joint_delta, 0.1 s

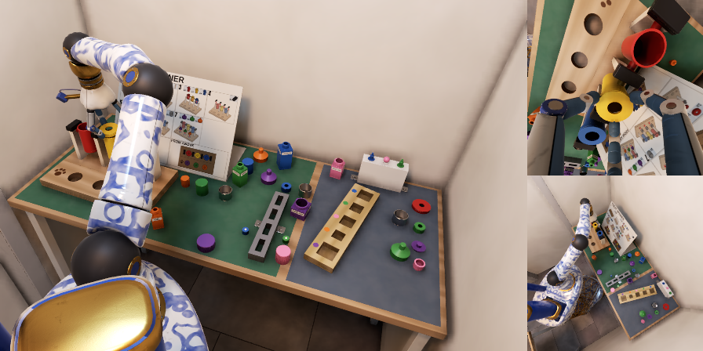R joints -144 -54 -115 74 -54 79 70, 630 -36 178, 8 -7 -99, 73 -67 11, 49, tips 0 -33 146, 28 16 146, -29 15 146. Torso joints 532. Base. Camera -407 -76 838, 69 -31 -66, -37 -93 5

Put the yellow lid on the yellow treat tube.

R501498499504498495502485t500506499i492496497m509496497 B500500500
